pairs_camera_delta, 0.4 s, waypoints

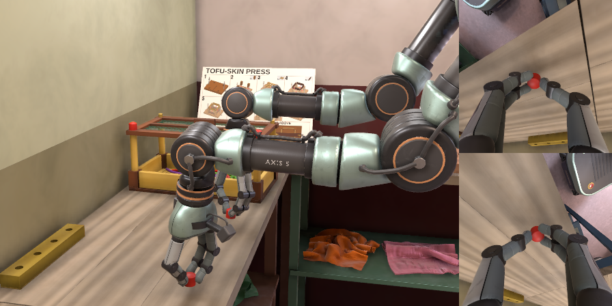R 2 123 1216, -8 99 9, 73 12 -67, 9, tips 0 -13 144, 12 12 146, -12 14 146. L -69 207 930, -9 91 40, -69 24 -69, 10, tips 0 14 144, 12 -12 146, -12 -14 146. Base. Camera 1278, 0 -97 -26

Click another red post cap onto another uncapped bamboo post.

R: position x=-1 y=-80 z=-22 rotation rx=+0.1 ry=+2.8 rz=+0.4 grip=-9 thumb thumb_x=+0 thumb_y=+34 thumb_z=-22 index index_x=+0 index_y=-28 index_z=-15 middle middle_x=+0 middle_y=-30 middle_z=-16 | L: position x=+0 y=+0 z=+0 rotation rx=+0.0 ry=+0.0 rz=+0.1 grip=-10 thumb thumb_x=+0 thumb_y=-25 thumb_z=-12 index index_x=+0 index_y=+23 index_z=-11 middle middle_x=+0 middle_y=+21 middle_z=-10 | base forward=+0 left=+0 turn_left=+0.0
